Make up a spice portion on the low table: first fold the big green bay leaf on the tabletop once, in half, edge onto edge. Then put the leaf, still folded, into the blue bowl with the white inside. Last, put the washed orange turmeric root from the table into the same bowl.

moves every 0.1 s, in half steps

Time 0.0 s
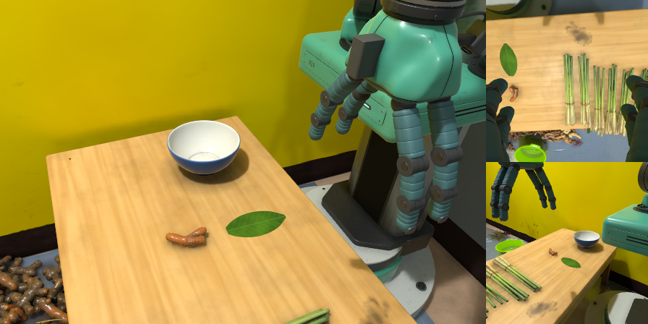C538 R535557325500600500539500408126t518426647i518574647m482574647r482426647e552446381

hold
hold
R500502500e498494495
Re496488490
Re495482485
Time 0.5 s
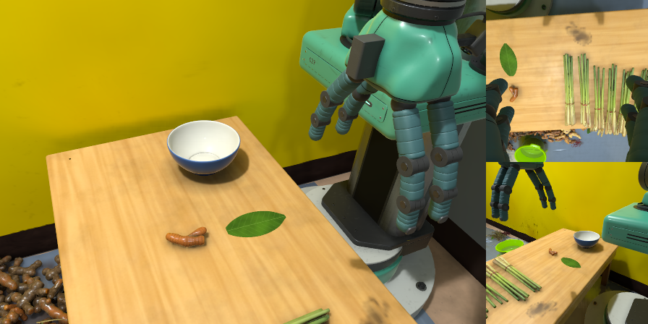C538 R535557325500600500539500408126t518426647i518574647m482574647r482426647e552445380

Re493480480
Re492476477
Re492472473
Re491472470
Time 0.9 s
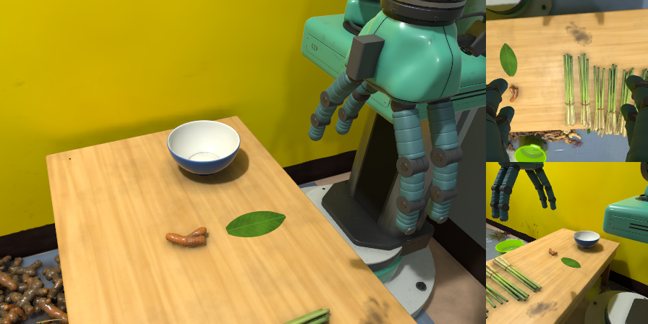C538 R535557325500600500539500408126t518426647i518574647m482574647r482426647e550440376

Re491470470
Re491472468
Re491474470
Re492478473
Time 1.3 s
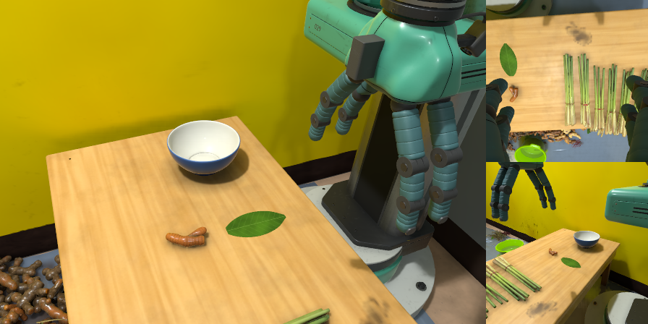C538 R535557325500600500539500408126t518426647i518574647m482574647r482426647e548435370

Re492480477
R500498500e495484481
Re495488485
hold
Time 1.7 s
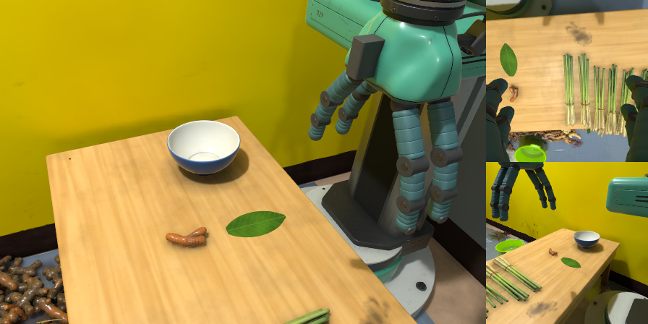C538 R535557325500600500539500408126t518426647i518574647m482574647r482426647e547432366

hold
hold
hold
R491514516500516500500t500502500i500498500m500498500r500502500
R483530532500532500500t500512500i500488500m500488500r500512500
